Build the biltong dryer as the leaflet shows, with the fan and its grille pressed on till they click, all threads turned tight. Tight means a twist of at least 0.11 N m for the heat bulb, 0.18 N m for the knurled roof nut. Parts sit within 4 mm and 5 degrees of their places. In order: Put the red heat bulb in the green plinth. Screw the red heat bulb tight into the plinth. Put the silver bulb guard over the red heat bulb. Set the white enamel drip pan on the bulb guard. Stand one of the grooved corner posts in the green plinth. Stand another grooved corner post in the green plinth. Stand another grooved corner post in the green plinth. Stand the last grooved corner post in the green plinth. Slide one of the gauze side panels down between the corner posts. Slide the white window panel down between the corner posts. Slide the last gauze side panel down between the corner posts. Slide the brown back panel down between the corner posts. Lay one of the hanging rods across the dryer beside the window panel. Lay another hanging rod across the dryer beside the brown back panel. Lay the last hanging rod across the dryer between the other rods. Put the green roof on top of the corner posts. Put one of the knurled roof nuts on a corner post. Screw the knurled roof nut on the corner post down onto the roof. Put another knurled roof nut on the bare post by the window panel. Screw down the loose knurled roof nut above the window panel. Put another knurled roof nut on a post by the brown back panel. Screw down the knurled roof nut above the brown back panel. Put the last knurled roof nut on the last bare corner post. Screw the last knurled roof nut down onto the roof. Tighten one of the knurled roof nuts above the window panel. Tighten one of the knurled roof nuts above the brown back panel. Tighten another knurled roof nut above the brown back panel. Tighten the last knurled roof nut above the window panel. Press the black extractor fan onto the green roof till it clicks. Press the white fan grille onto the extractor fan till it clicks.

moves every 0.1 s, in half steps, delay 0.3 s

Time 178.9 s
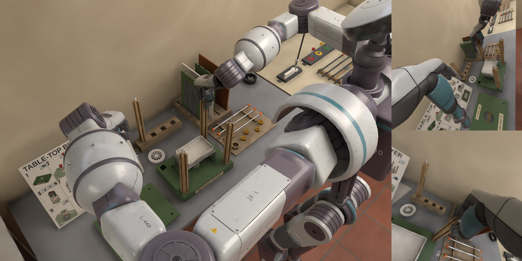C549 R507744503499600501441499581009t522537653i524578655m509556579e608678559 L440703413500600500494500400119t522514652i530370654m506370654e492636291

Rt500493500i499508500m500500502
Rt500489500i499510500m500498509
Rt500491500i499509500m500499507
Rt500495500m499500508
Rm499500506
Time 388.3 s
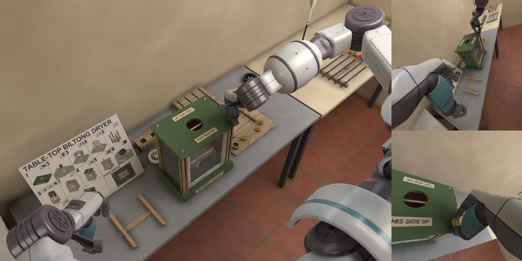C549 R533735472500600501481499598008t517538653i525577655m509555587e638654496 L437700343500600500492500400077t521491654i530394655m506393654e488635221

Rt486505499i514496500
Rt485509500i515492500
Rt490509500i509492500
Rt499510500i502492499
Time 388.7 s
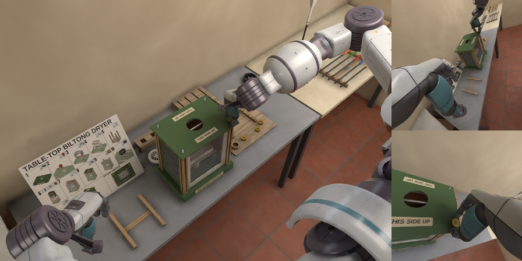C549 R533735472500600500481500598015t519534653i525581654m509555587e638654496 L437700343500600500492500400077t521491654i530394655m506393654e488635221

Rt506510499i496491498
Rt509510499i494490497
Rt509505500i495494499
Rt509504500
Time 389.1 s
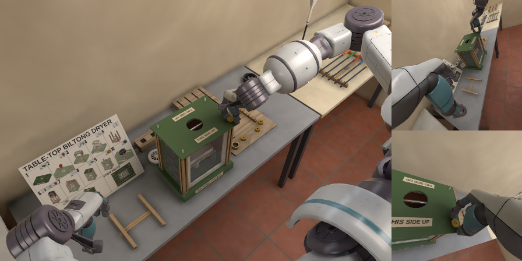C549 R533735472500600500481500598000t503543653i541573654m509555587e638654496 L437700343500600500492500400077t521491654i530394655m506393654e488635221

Rt510503500i495495498
Rt511504499i494495497
Rt512504498i493495497
Rt513505498i493495497
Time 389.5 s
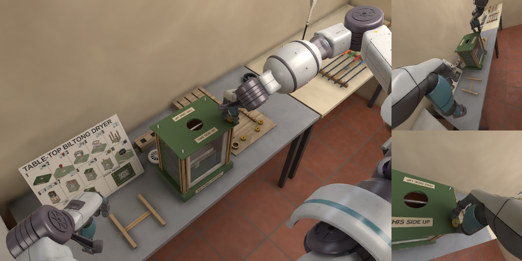C549 R533735472500600500481500598000t506545653i537571655m509555587e638654496 L437700343500600500492500400077t521491654i530394655m506393654e488635221

Rt513507498i493494498
Rt513508498i494494498
hold
Rt506499500i497503500
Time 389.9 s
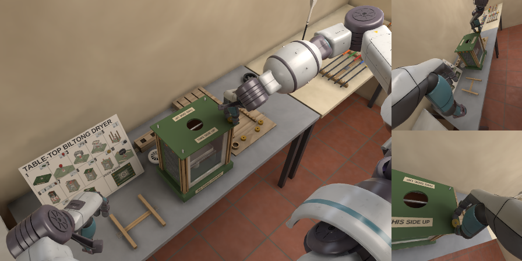C549 R533735472500600500481500598005t511540653i531575655m509555587e638654496 L437700343500600500492500400077t521491654i530394655m506393654e488635221

Rt504496500i499506500
Rt502496500i500506500
Rt495498500i505503500
Rt488503500i511499500
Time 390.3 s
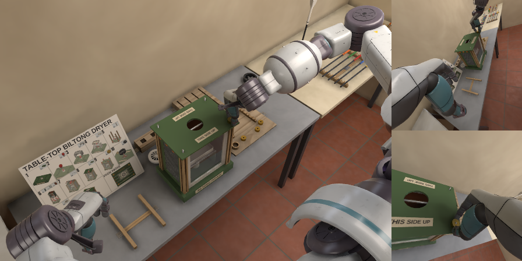C549 R533735472500600501481499598009t517537653i524577655m509555587e638654496 L437700343500600500492500400077t521491654i530394655m506393654e488635221

Rt484508500i515494500
Rt487510500i513492500
Rt495509499i505491499
Rt504510499i498491499
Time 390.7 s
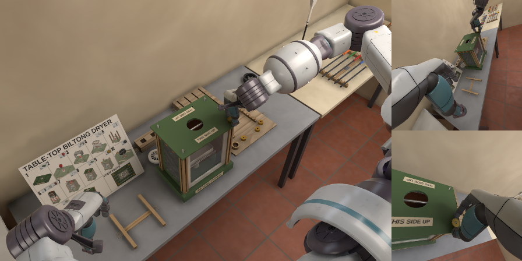C549 R533735472500600500481500598014t514534653i529581655m509555587e638654496 L437700343500600500492500400077t521491654i530394655m506393654e488635221

Rt509510499i494490498
Rt510505500
Ri495494498
Rt510504500i496495498
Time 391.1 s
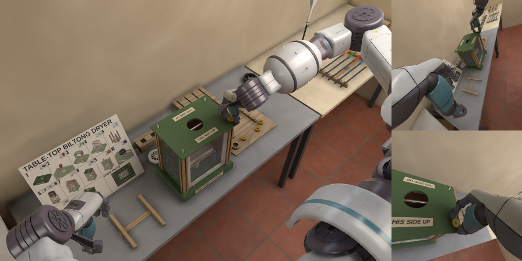C549 R533735472500600500481500598000t504545653i540571654m509555587e638655496 L437700343500600500492500400077t521491654i530394655m506393654e488635221

Rt511504499i495495498
Rt513504498i494496497
Rt514504498i493496497
Rt514506498i493495497
